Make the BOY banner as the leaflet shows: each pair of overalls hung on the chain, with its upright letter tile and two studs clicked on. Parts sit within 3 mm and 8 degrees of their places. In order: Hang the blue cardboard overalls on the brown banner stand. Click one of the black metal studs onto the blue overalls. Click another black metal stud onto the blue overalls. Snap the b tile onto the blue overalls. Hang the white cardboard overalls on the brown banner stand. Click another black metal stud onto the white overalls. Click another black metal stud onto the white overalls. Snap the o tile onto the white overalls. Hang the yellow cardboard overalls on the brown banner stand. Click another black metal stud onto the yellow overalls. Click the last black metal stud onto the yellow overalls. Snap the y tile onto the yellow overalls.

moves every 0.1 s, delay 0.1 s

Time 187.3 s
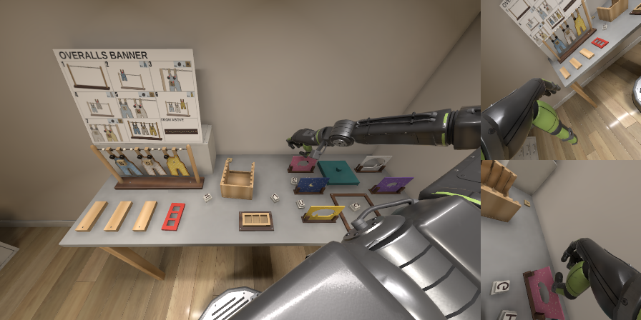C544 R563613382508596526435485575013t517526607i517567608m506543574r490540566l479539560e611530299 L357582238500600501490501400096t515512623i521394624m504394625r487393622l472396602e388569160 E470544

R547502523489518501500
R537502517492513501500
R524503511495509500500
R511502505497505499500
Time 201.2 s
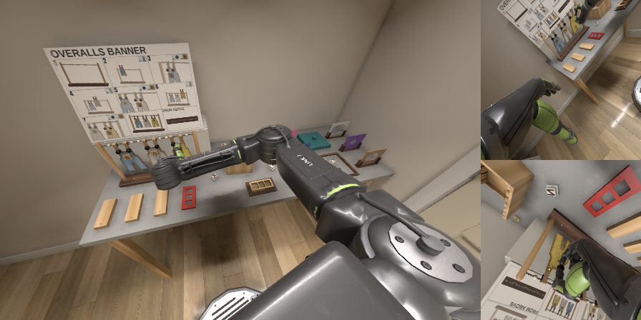C544 R442599369476488596492599510004t518533606i519558608m506545562r490543556l478541551e524569337 L358582238500600501490501400096t515512623i521394624m504394625r487393622l472396602e389569160 E470544

hold
R502499506
R503499512501500500500
R503498514
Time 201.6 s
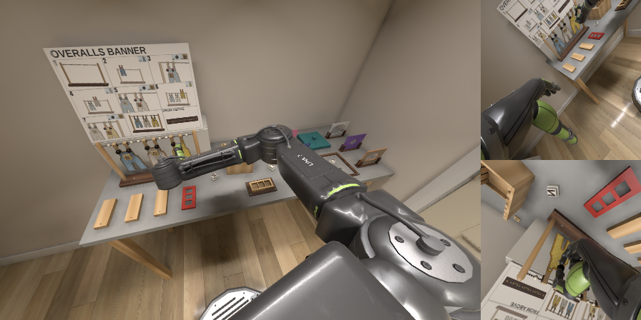C544 R443599371476488596492599510004t518533606i519558608m506545562r490543556l478541551e525568337 L358582238500600501490501400096t515512623i521394624m504394625r487393622l472396602e389569160 E470544

R502497512
R501497510
R500498507
R500499505
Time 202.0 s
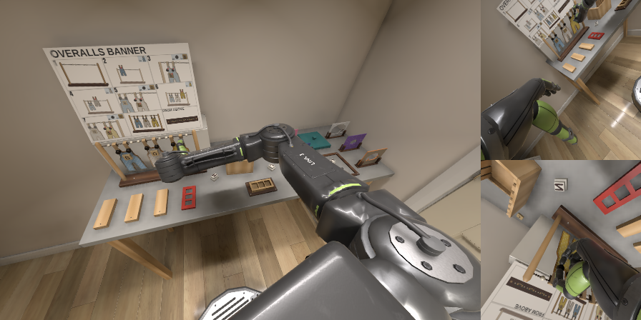C544 R443599376476487596492599511004t518533606i519558608m506545562r490543556l478541551e526568337 L358582238500600501490501400096t515512623i521394624m504394625r487393622l472396602e389569160 E470544

R499499504501500500500
R499500505507500502500
R500502506513500504500
R500502507516500504500
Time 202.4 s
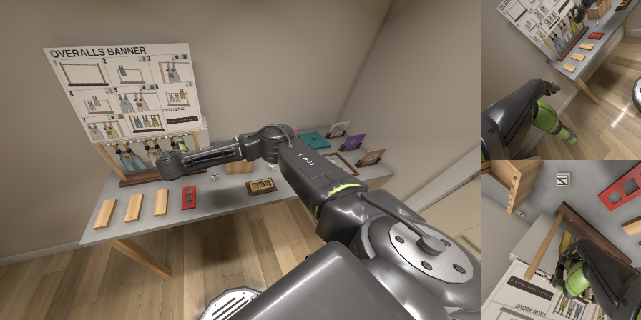C544 R442598378476483596491598516004t518533606i519558608m506545562r490543556l478541551e525569337 L358582238500600501490501400096t515512623i521394624m504394625r487393622l472396602e389569160 E470544

R500502506516500504500
R501501503510499503500
hold
R501500501500500500500
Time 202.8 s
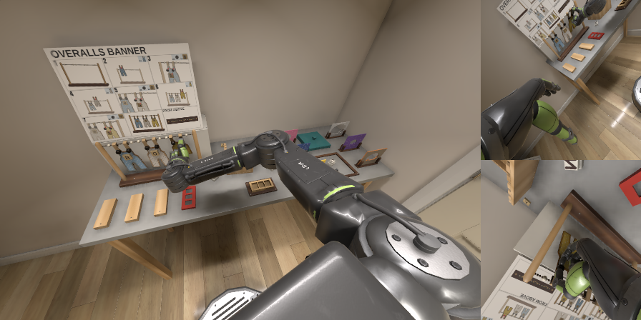C544 R442598381477462590486592536004t518533607i519558608m506545562r490543556l478541551e524572336 L358582238500600501490501400096t515512623i521394624m504394625r487393622l472396602e389569160 E470544

hold
hold
R501499502t501510495i502488493m500500501r500500501
R501499504t502517491i503483489
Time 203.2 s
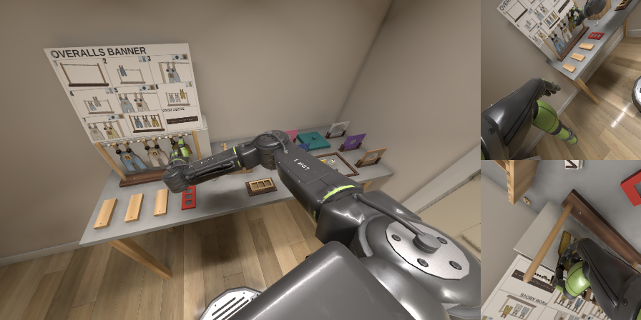C544 R442598381477462590486592536004t518533607i520558608m506545562r490543556l478541551e524573336 L358582239500600501490501400096t515512623i521394624m504394625r487393622l472396602e389569160 E470544

R501498506t502517490i501483488
R500497508r500501499
R499495511
R498494513
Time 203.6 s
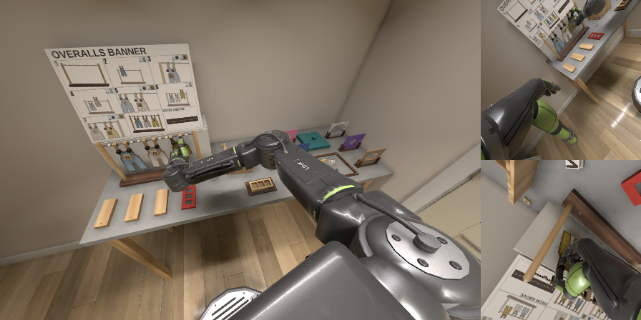C544 R441598382477462590486592536004t518533606i519558608m506545563r490543556l478541551e523572337 L358582239500600501490501400096t515512623i521394624m504394625r487393622l472396602e388569161 E470544

R498495513
hold
R500498507
R501500501
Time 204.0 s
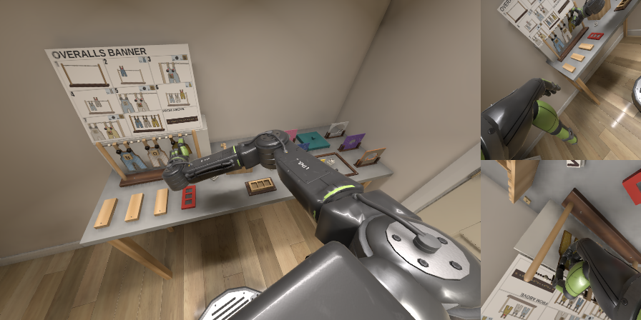C544 R441598382477462590486592536004t519533606i518559608m506545563r490543556l478541551e523572337 L358582239500600501490501400096t515512623i521394624m504394625r487393622l472396602e388569161 E470544

R502501497
R503502495
R503502495
hold
